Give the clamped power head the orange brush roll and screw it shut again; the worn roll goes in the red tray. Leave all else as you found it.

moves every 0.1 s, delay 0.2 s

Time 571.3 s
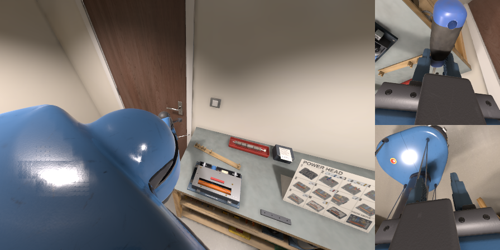C543 R554740200500600500550500414046e493640167 L477694422525596509468499595027e470637337 E555543

B505499492
B510497484
B517494476
R504501500 B523493468
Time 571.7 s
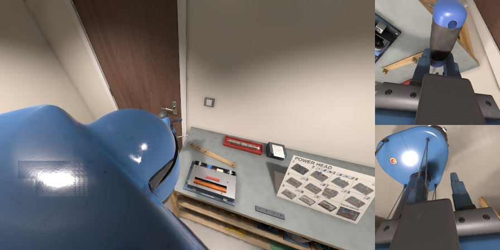C543 R556739199501600500550500414046e497640166 L479695421527596509468500595027e475637337 E555543

B527491460
B531489452
B535487447
B537486443
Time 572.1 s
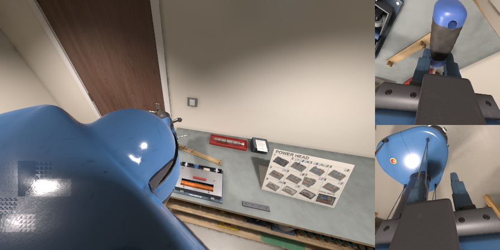C543 R555740199500600500550500414046e494640166 L478694421526596509468500595027e472637337 E555543

B539486440
B540485438
B541485437
B541485437
